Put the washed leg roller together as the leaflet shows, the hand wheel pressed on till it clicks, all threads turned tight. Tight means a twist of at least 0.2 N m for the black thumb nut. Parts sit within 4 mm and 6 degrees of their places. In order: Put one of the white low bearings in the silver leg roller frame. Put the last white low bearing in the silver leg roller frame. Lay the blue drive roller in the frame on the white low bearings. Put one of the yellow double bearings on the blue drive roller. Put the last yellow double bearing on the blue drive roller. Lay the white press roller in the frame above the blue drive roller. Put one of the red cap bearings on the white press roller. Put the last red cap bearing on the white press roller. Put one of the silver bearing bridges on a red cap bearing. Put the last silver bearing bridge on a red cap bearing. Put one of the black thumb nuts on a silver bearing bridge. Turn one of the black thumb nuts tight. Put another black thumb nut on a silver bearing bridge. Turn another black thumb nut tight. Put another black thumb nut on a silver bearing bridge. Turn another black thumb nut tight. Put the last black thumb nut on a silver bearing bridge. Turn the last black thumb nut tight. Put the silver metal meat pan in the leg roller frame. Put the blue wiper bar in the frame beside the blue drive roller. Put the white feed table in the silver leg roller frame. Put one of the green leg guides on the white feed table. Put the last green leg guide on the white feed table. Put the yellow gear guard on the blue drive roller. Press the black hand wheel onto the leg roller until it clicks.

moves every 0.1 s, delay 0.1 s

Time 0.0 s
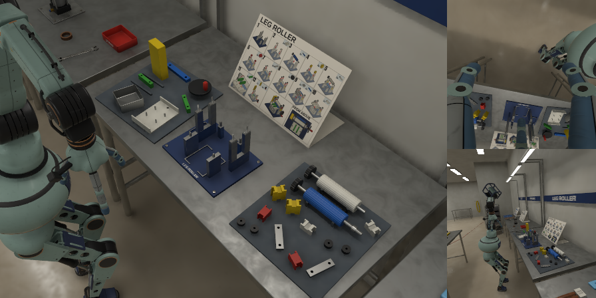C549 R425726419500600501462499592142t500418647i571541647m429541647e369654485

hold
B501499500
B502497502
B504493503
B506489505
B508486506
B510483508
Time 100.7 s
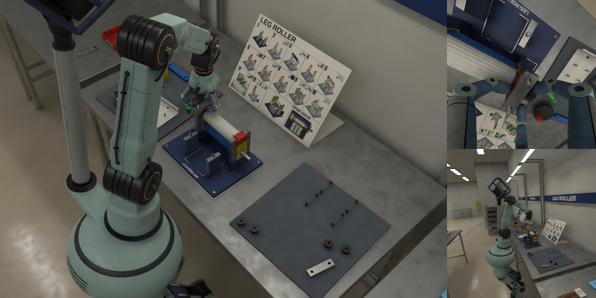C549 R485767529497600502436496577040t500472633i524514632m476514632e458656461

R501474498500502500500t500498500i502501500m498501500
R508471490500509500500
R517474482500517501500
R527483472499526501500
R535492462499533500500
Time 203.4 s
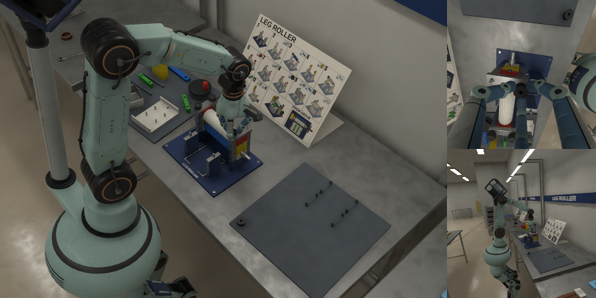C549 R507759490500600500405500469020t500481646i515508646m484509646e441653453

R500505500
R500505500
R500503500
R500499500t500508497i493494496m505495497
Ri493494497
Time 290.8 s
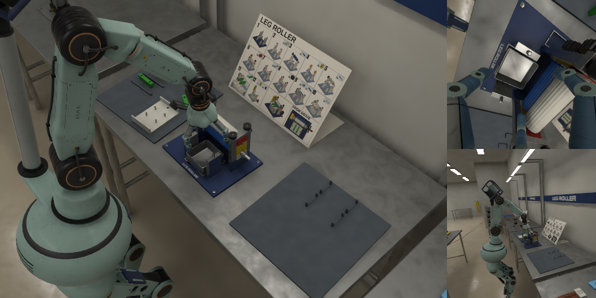C549 R486768500507599509577489563116t500434647i557533647m443533647e418654465

R499457506500495501500t500489500i509506500m491506500
R497463517499487501500t500481498i519511496m480511496
R495473530498477501500t500479495i520512494m480512494
R493484542497468502500t500486495
R491492549497463502500t500492496
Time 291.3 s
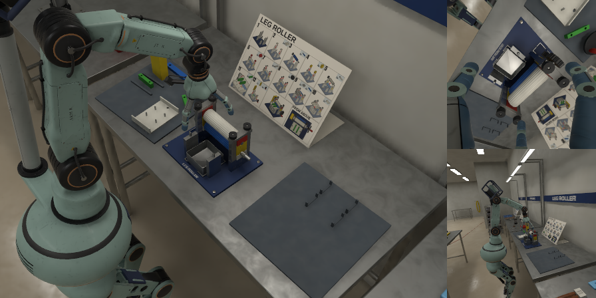C549 R484750512502600508551493585142t500411643i578545642m422545642e416653464

R490498550497462501500t500495498
R490502551497462501500t500498499
R490505551497462500500i500500499
R490507551497461499500t500501500
R490509550498461499500t500501500
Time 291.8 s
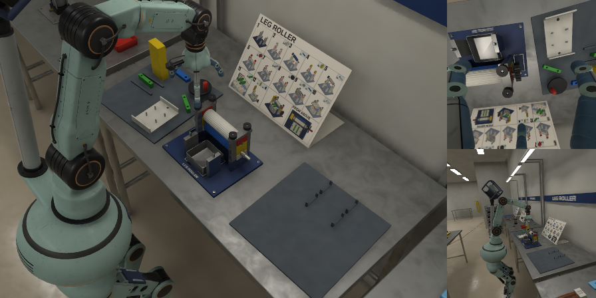C549 R479751540498600500481500598142t500407641i579546641m421546641e426658478

R489511551498462499500
R489512551498462498500
R489514550498461497500
R489515550499462497500
R489516551499462497500
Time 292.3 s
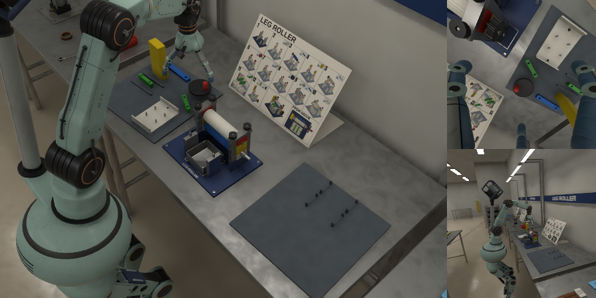C549 R473758568504600495419506559142t500408641i579546640m421546641e431669498

R490517550500462497500
R490519549500462496500
R490520549501462496500
R490522549502462496500
R490524550502461496500
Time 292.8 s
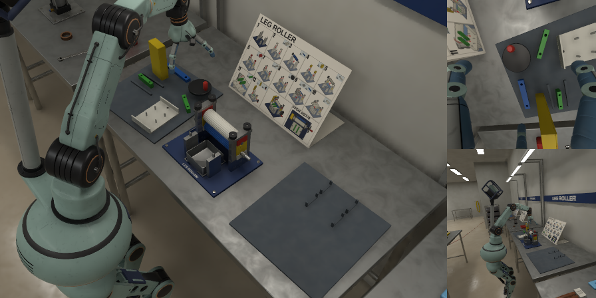C549 R468769596512599500401512489142t500408641i579546640m421546641e431683516

R490527549502462497500
R491531546503464497500
R493532538503471497500
R496529524503482498500
R499521512502491500500
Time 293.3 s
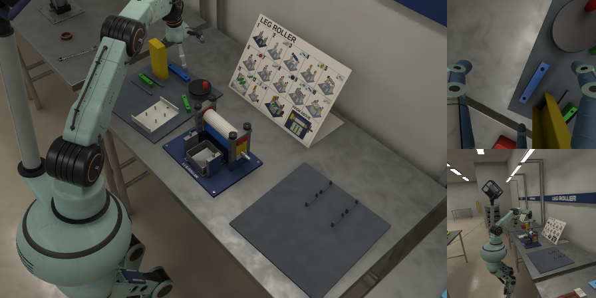C549 R463785618514599510425517436142t500408641i579546640m421546641e430701530

hold
R501502500501500500500
hold
hold
R501508500
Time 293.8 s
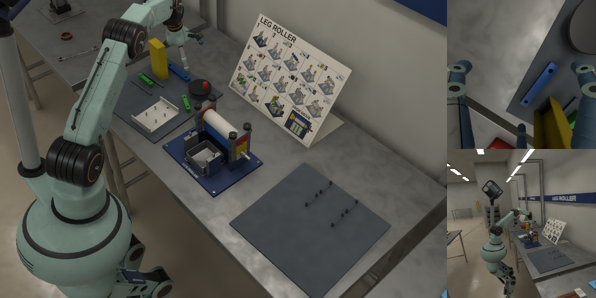C549 R463787619513598512426518435142t500408641i579546640m421546641e430702531

R502517501
R501521501
R500520500
R500517500
R500512500t500506504i496498503m506496504
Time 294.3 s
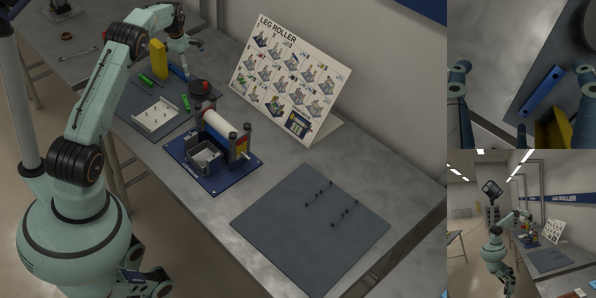C549 R463797619513598512426518435142t500408641i579546640m421546641e431707533

R500506500t500512506i491495506m511493505
Rt500512505i491495506m511493505
Rt500509502i491494503m508495502
Ri502501499m496503498
Rt500503500
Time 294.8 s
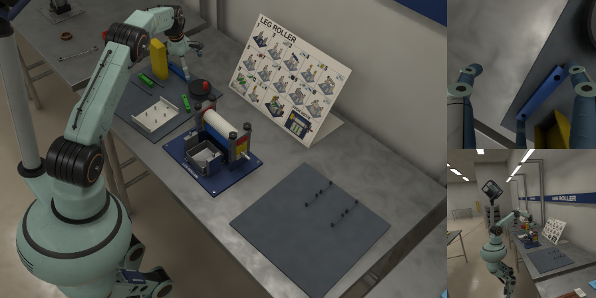C549 R463799619513598512426518435142t500423647i574541645m427540644e431707533

Rt500503500
Rt500499501i496498502m512494504
Rt500500502i489494505m519490506
Rt500502500i491495503m503498503
Rt500502499i500501500m500501501
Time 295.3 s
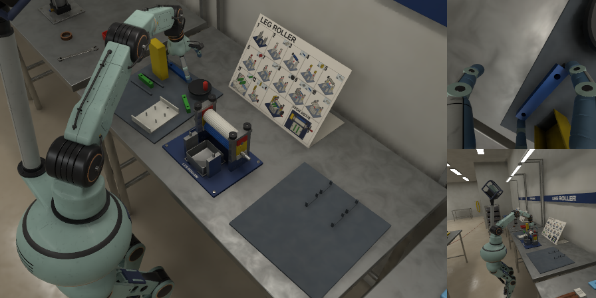C549 R463799619513598512426518435142t500425648i574540645m430538646e431707533

hold
Rt500501499
Rt500502501i487494504m509496503
Rt500508503i479489507m517492505
Rt500512503i474487507m522489506
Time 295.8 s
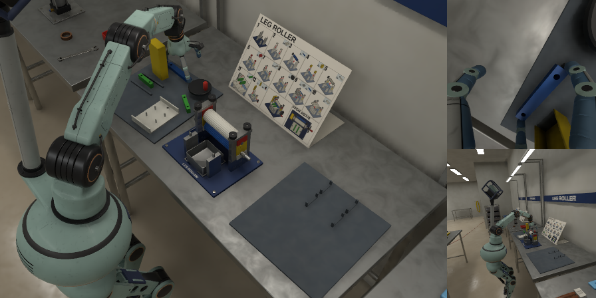C549 R463799619513598512426518435140t500429648i572539646m429538646e431707533

Ri476489506
hold
R501499500m523494505
R501494500
R500489500
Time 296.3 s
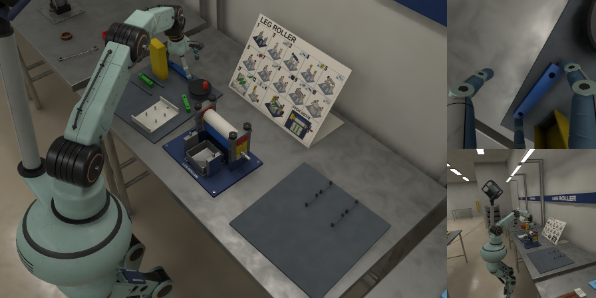C549 R463798619513598512426518435130t500439650i572533647m429533647e431707532

R499487500
R500489500
R500494500
R500498500
hold
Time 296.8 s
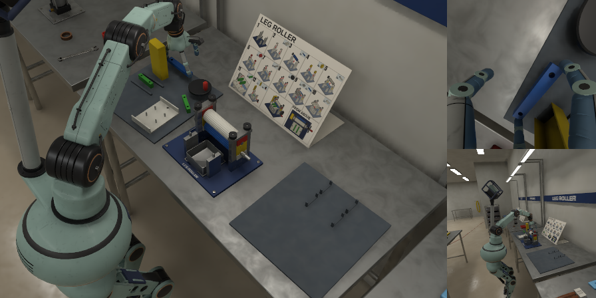C549 R463793619513598512426518435130t500439650i572533647m429533647e431705532

hold
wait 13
R502488495500505500500
R505476488500511500500
R510468476500521500500
R513468465499530501500
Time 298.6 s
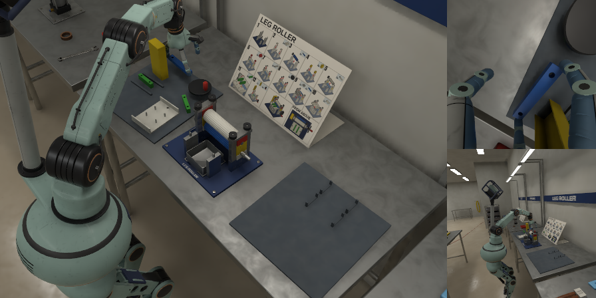C549 R465786615515598511419518444130t500439650i572533647m429533647e431697527

R516469459499535501500
R517473458499537501500
R517475458499538501500
R517477458500538501500
R517479458500537501500
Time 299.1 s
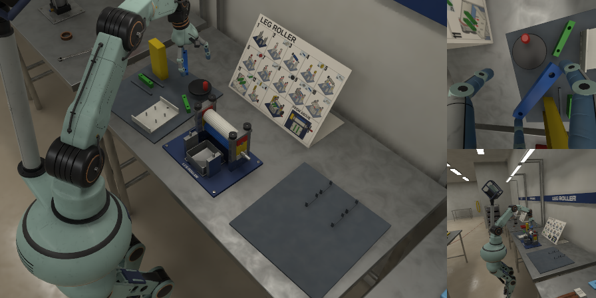C549 R474771593516599499402516507130t500439650i572533647m429533647e432682514

R517480458499537501500
R517481458499537501500
R517482457499538501500
R517483458499537501500
R518483458500537501500
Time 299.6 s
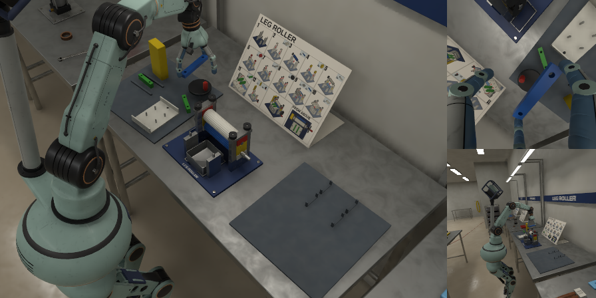C549 R482760569511599490430515570130t500439650i572533647m429533647e435673501

R518485458500537501500
R517486458500537501500
R517486459500536500500
R517487457500537500500
R517489458500537501500
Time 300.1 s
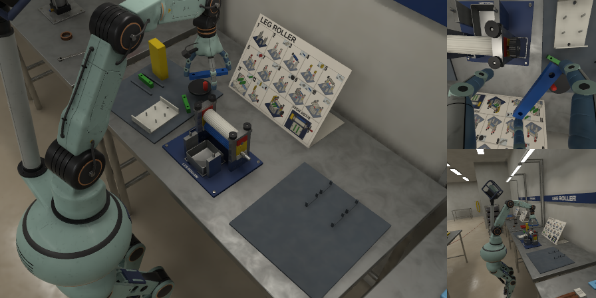C549 R492752546501599486492514599130t500439650i572533647m429533647e436666489

R517490458500537501500
R517493458500536500500
R517496458500536499500
R515499462500533500500
R513504468500527500500
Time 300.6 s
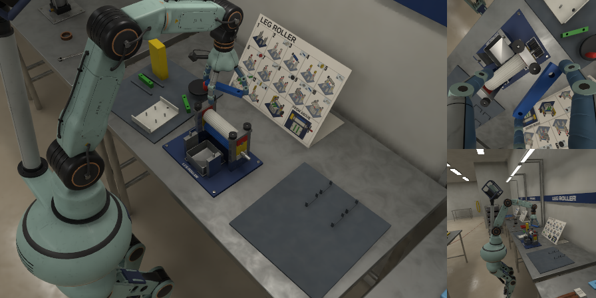C549 R501748522492599490559513580130t500439650i572533647m429533647e437663479

R509511479500518500500
R504514490500510500500
R502510496
hold
R500500500
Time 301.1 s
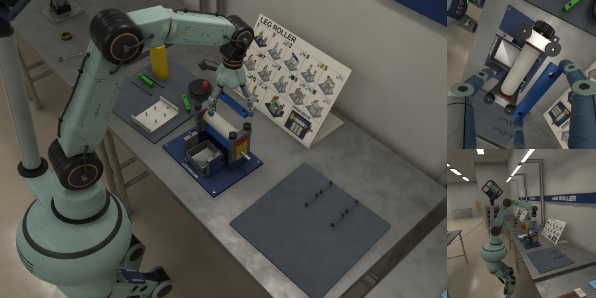C549 R504753514489599492576513563130t500439650i571533647m429533647e439663477

hold
hold
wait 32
R501510501500500501500
R501520501
R501528501499500501500
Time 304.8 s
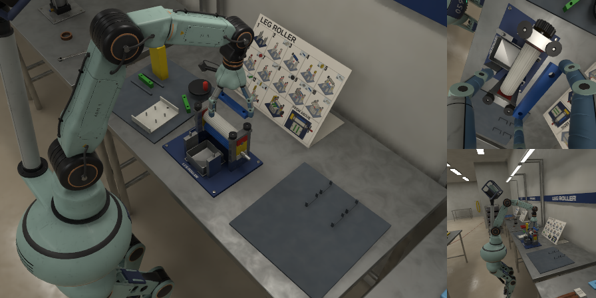C549 R504756515489599492576514564130t500439650i571533647m429533647e441664478

R499531500
R498530499
R497526497
R496522496
R495519496
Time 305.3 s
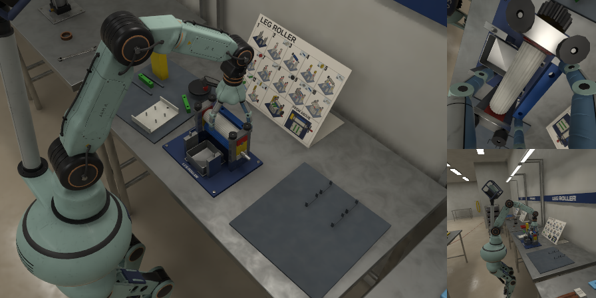C549 R503772514488599491576515564130t500439650i571533647m429533647e445667481

R497514498
R499512500
R499512500
R499512500i477495505
R499513500
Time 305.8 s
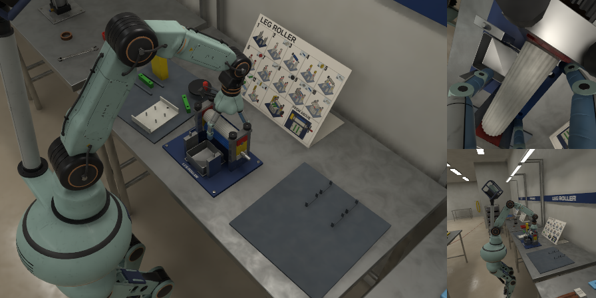C549 R502780513488599492576515563130t500439650i571533647m429533647e447669482

R500514500
R500509500
hold
Rm523495505
hold
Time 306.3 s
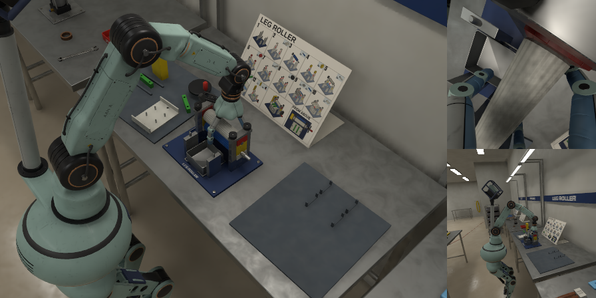C549 R502784513488599492576514563129t500439650i571533647m429533647e448670483

Ri478494505m522494505
Rt500493499i484498504m515498504
Rt500481496i497505500m503505500
Rt500476494i505510496m495510496
Rt500483495i506511496m494511496
Rt500490496i507509495m494509495
Ri503504498m497504498
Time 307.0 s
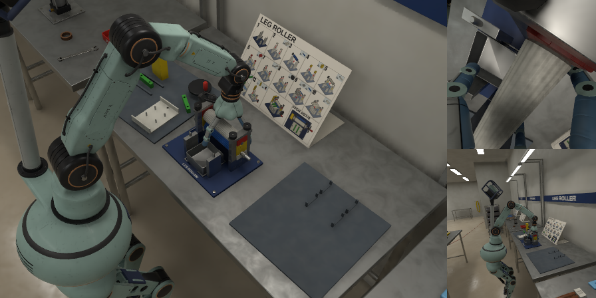C549 R502784513488599491576514564142t500414644i576543643m424543644e448670483

Rm500501499
Ri499500501
Rm501500501
R500498500
R501487501
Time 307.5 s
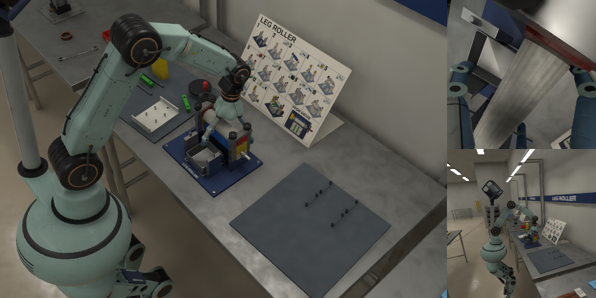C549 R502784513488599491576515564142t500411642i577545643m423545642e448670483

R503474502
R504463503
R504458503
R504459503
R504462504
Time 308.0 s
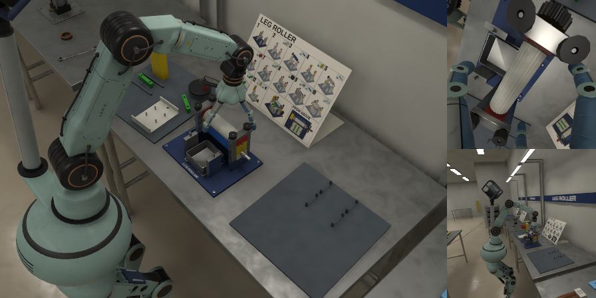C549 R504764515488599492576514564142t500411642i577545643m423545643e443666480

R499472505500497501500
R492483506500492501500t500494497i505503496m495503496
R480492511500482500500t500493496i506503495m494503495
R468497517500473499500
R459501520500467499500t500498498
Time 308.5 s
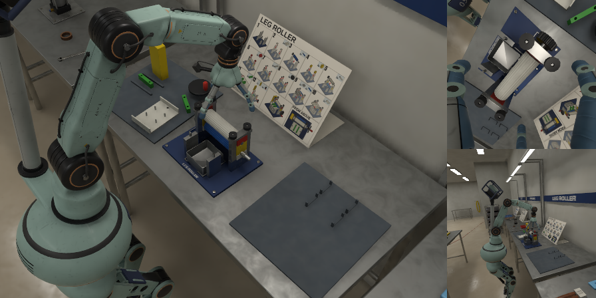C549 R496755520491599489557514581142t500405639i582547639m418547639e436662479

R456504522500463500500
R455507523500462500500
R455509523501462500500
R454512523501462501500
R454515522501462501500
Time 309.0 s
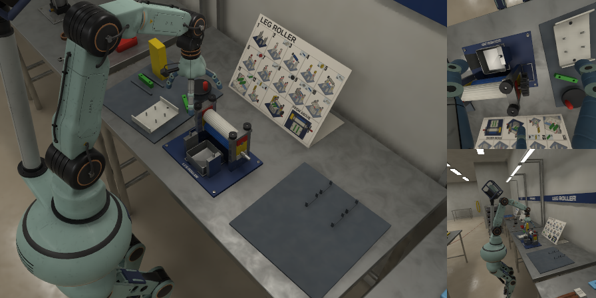C549 R471760533501599487489513598142t500405638i583548638m417548638e424658478

R455521522501462500500
R456528522501464500500
R461538520501468501500
R470543515501475501500
R482539509501485501500
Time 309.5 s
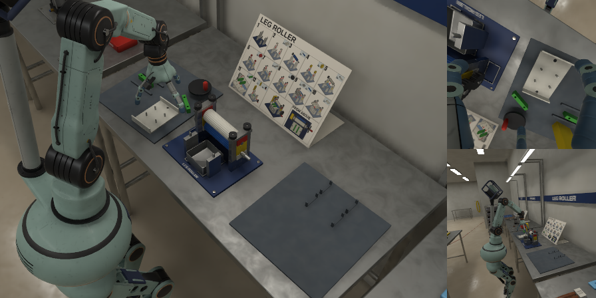C549 R450777544509599491432513572142t500404638i583548638m417548638e421660486

R493529504501494501500
R499515500
R500505500500500500500
hold
hold
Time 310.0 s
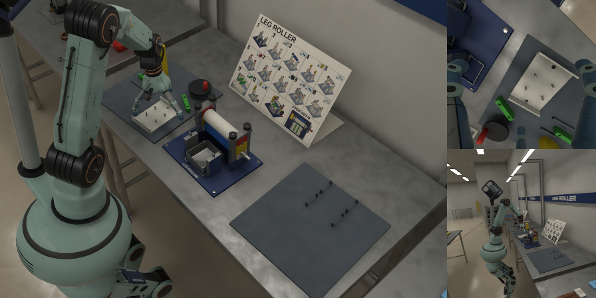C549 R448785545509599491428512568142t500404638i583548638m417548638e423662490

R499509500
R499518500
R499522500
R499523500
R500518500
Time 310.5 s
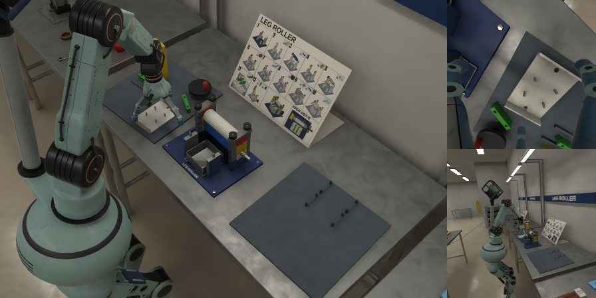C549 R447794545508599491428512568142t500404638i583548638m417548638e425665496

R500512500t500506504i495497504m505497504
R500507500t500512508i490494508m511494508
Rt500511507i490494507
Rt500510504i489494505m500500499
Rt500508502i499500500
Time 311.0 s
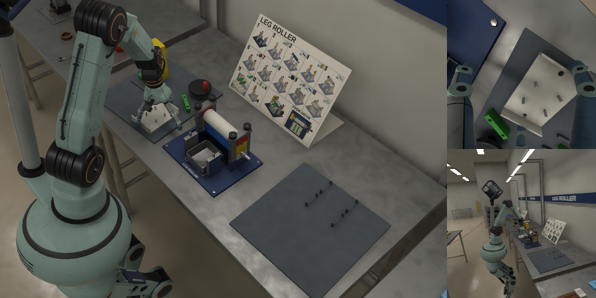C549 R447798545508599492428512568142t500417646i577543643m421545642e426667498

Rm499501499
Rt500503500m500501500
Rt500502500m500501500
Rt500497499i497499501m503499501
Rt500497500i490495504m510495505
Rt500505502i482490507m518490508
Rt500512504i476487508m523487509
